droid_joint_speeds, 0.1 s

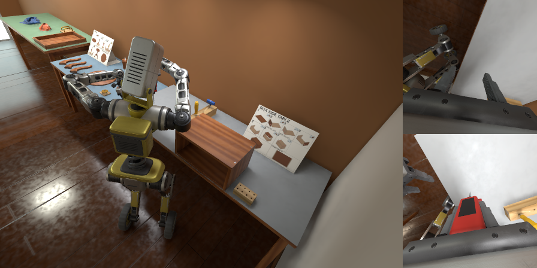R joints 112 -9 -98 52 -66 94 13, 483 80 1032, 0 0 -100, 73 -69 0, 42. L joints 98 60 -101 101 -67 80 103, 418 233 908, -14 -32 -94, 91 -42 0, 60. Torso joints 351. Base. Camera -783 -376 1780, 75 4 -66, 14 -99 9

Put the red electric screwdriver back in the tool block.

[-0.14, 0.46, 0.01, 0.08, -0.19, 0.03, -1.41, 0.71, 0.00, -0.03, 0.00, -0.01, 0.00, 0.00, 0.02, 0.45, 0.000, 0.000, 0.000, 0.00]
